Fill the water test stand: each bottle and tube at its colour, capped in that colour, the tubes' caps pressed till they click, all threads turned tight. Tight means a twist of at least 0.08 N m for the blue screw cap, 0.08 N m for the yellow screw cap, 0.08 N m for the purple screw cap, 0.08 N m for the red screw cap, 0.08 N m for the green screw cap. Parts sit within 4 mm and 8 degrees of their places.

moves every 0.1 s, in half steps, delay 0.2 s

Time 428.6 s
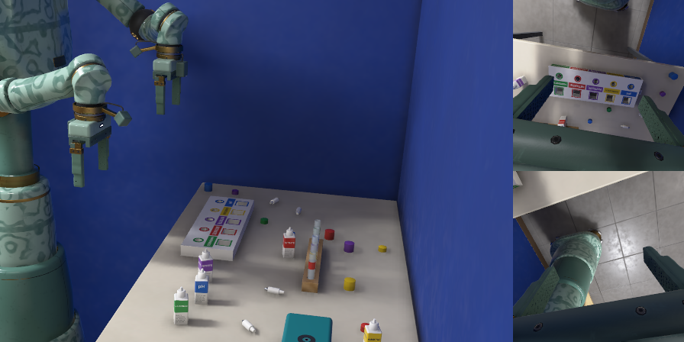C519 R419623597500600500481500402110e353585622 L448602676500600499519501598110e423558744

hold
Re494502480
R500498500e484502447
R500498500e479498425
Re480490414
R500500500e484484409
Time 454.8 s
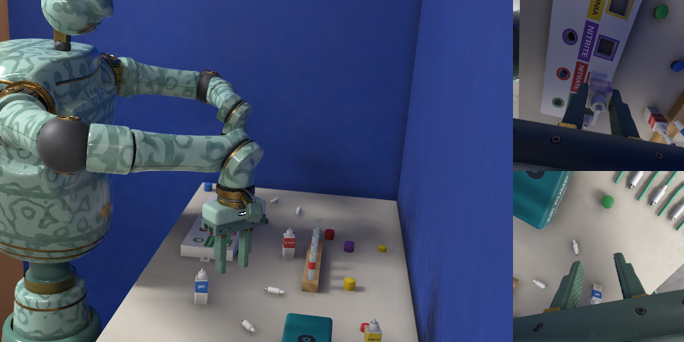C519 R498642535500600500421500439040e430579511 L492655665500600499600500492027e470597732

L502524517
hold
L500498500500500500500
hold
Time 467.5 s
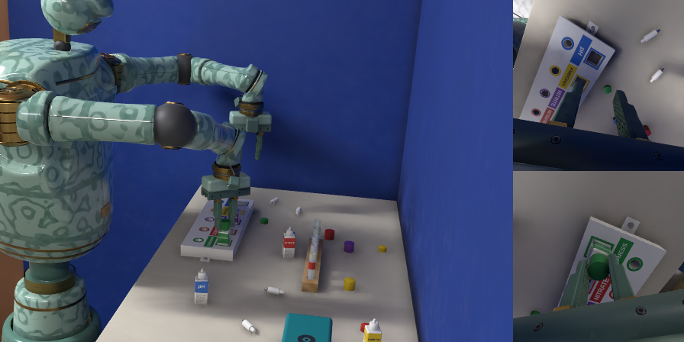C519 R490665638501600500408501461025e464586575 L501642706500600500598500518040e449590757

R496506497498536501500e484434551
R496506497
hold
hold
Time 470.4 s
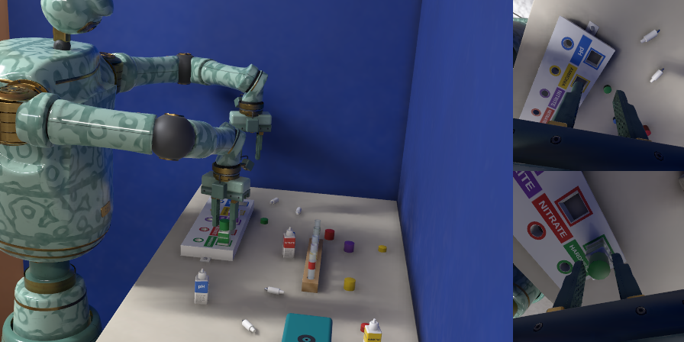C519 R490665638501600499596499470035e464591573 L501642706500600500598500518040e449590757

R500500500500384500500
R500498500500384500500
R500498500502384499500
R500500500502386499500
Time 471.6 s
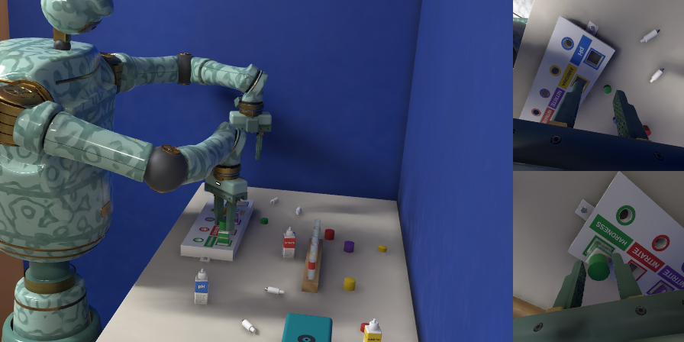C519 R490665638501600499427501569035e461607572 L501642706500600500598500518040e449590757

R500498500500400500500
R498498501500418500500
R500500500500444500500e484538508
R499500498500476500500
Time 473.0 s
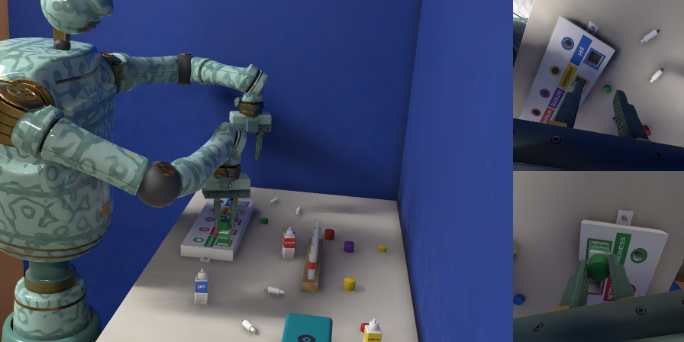C519 R490665638500600499403500478025e457616574 L501642706500600500598500518040e449590757

R499500498500544500500
R499500498502574499500
R500502500500602500500
R500502500500614500500
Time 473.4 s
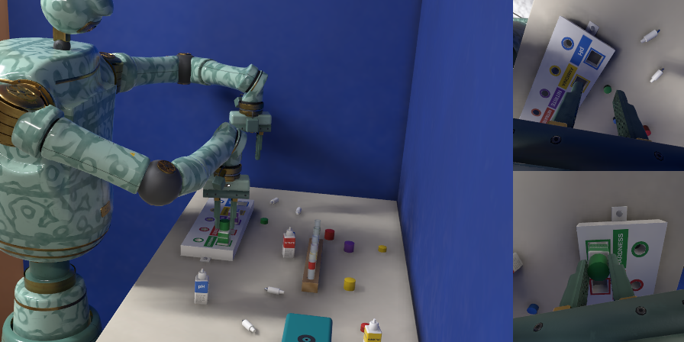C519 R490665638500600499400500502025e458616574 L501642706500600500598500518040e449590757

R500502500499616498500
R500502500499616498500
R500504500500616500500
R500504500500618500500e504490498
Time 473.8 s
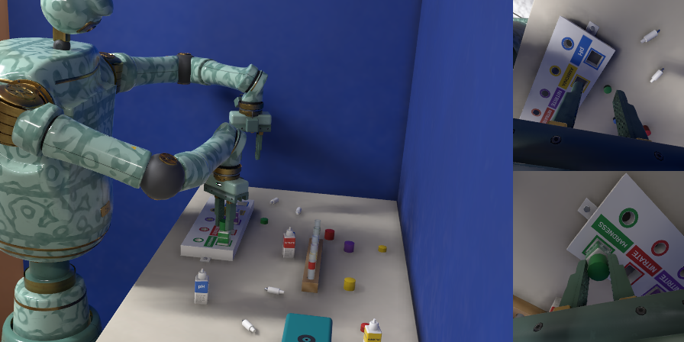C519 R490666638500600500437501577025e459612572 L501642706500600500598500518040e449590757

R500504500500618500500
R500504500500616500500
R499504498498614501500
R499504498498618501500
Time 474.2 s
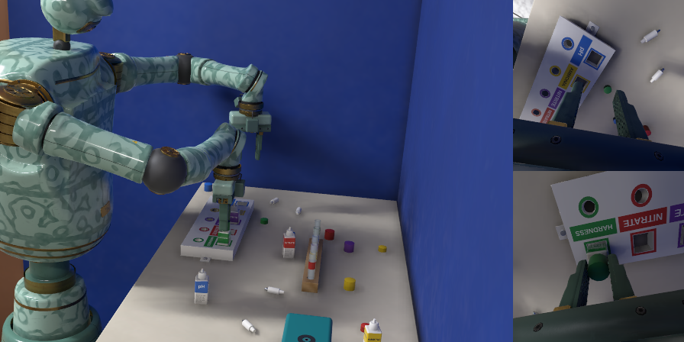C519 R490666638501600500521500598025e460608572 L501642706500600500598500518040e449590757

R499504498500616500500
R499504498500616500500
R497504499498616501500
R497504499499614503500
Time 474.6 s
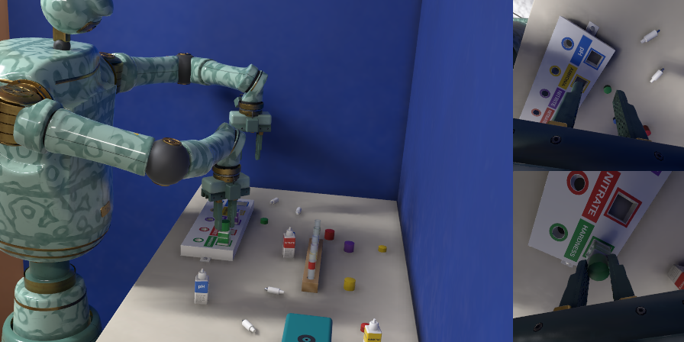C519 R490666638501600500590499545025e462604572 L501642706500600500598500518040e449590757

R497504499501616502500
R497504499500616500500
R497504499500616500500
R497504499501616502500
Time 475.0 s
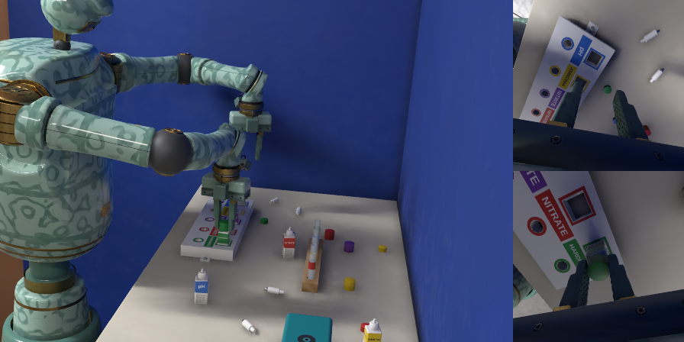C519 R490666638501600500591499458025e463599572 L501642706500600500598500518040e449590757

R497504499501616502500
R496504500500616500500
R496504500500614500500
R496504500501614502500
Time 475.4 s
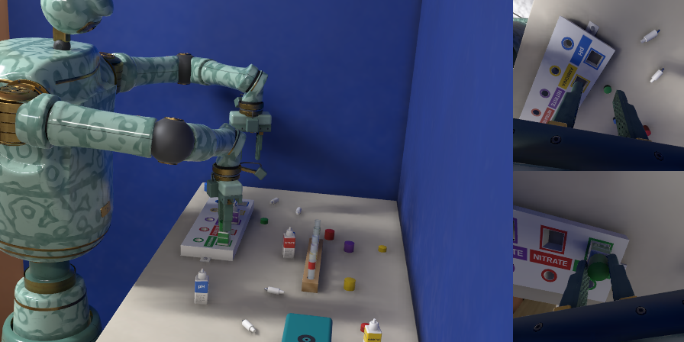C519 R490666638501600500524499403025e464593573 L501642706500600500598500518040e449590757

R496504500501608502500
R496504500501588502500
R496504502500562500500
R496504502500550500500
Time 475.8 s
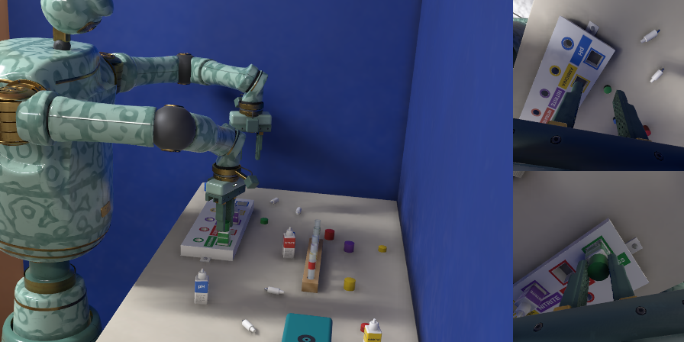C519 R490666638501600500444500417025e464587575 L501642706500600500598500518040e449590757

R496504500501546502500
R496504500501546502500
R496506502500544500500
R496504502500534500500
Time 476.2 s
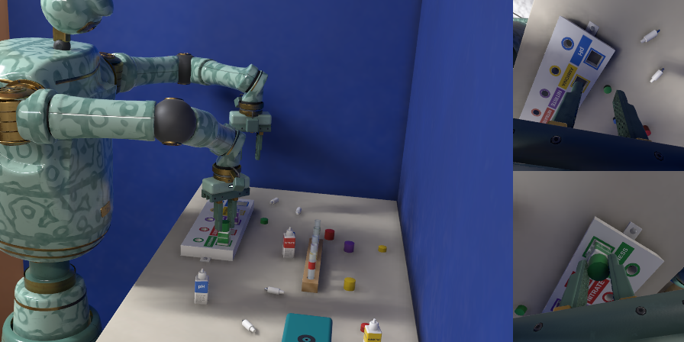C519 R490666638501600500417501445025e464584576 L501642706500600500598500518040e449590757

R500498500500492500500
hold
hold
hold
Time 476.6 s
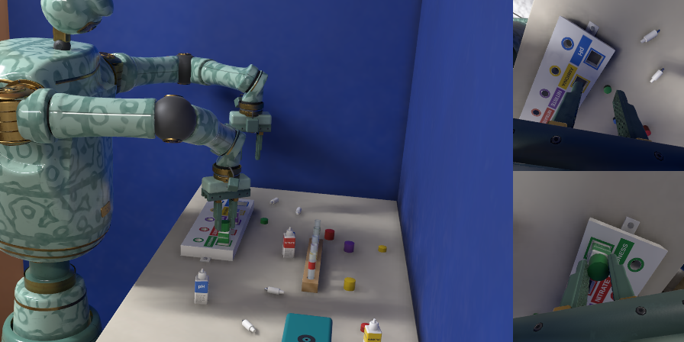C519 R490666638501600499411500454025e464583577 L501642706500600500598500518040e449590757

hold
R498500501500500500521
hold
hold
hold
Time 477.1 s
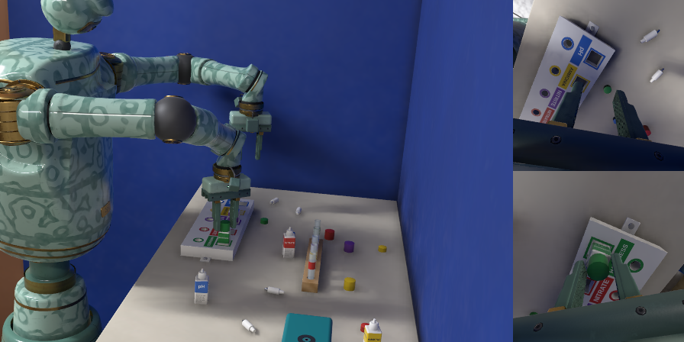C519 R490666638501600499412500453045e464583577 L501642706500600500598500518040e449590757

R499494498
R499472498
R499446494
R496438471500494500500
R490446442500484500500
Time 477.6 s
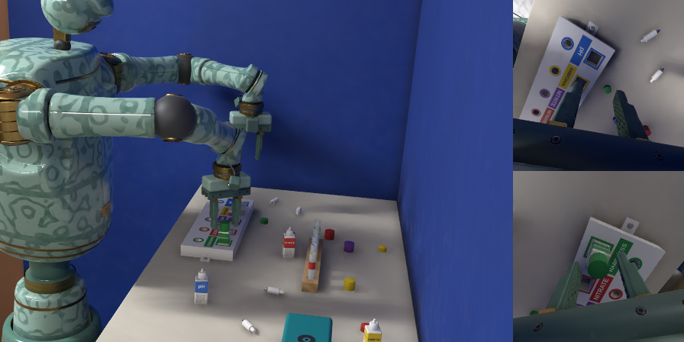C519 R490663638501600499412500453046e464582576 L501642706500600500598500518040e449590757

R488462412500470500500
R485478388500456500500
R484490382500442500500
R482500379499430503500
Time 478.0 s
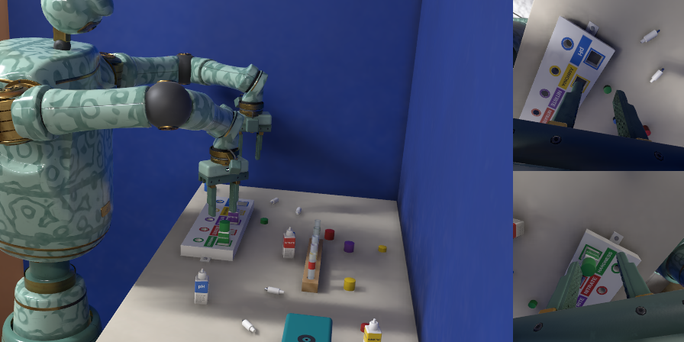C519 R488652626501600500418501442046e462573562 L501642706500600500598500518040e449590757

R482510379499424503500
R484516382498428501500
R485526384498436501500
R484536396498448501500
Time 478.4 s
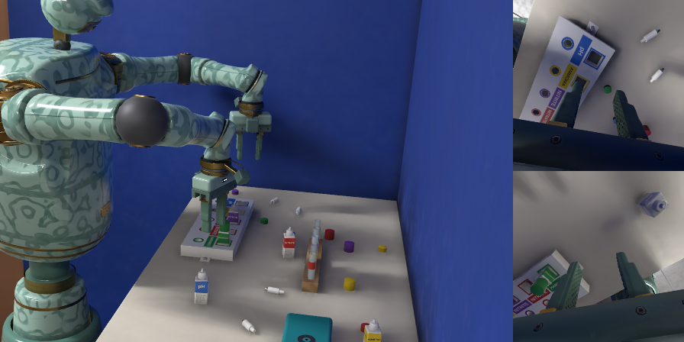C519 R485651600501600501456501410046e454577537 L501642706500600500598500518040e449590757

R488540425498466501500
R493540456498480501500
R497524481500490500500
hold
